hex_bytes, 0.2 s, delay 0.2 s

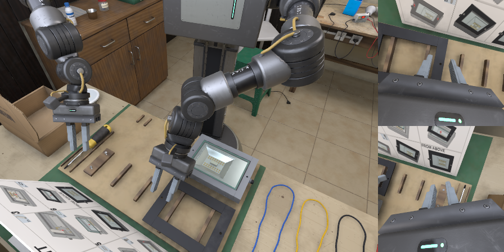R -298 523 394, -1 82 -58, -100 0 1, 24. L -59 584 289, -29 82 -50, -86 0 51, 42. Base. Camera 651, 2 74 68, 100 -3 0

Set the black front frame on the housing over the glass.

800800800800800800C827D08028478008008009D9800800800
